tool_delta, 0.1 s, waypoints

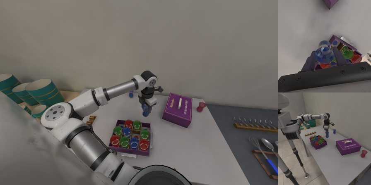R 44 464 379, -1 100 1, 59 1 -81, 50. Base. Camera 631, 0 65 76, 100 0 0

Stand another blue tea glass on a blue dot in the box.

R482525499499500499492 B500500500
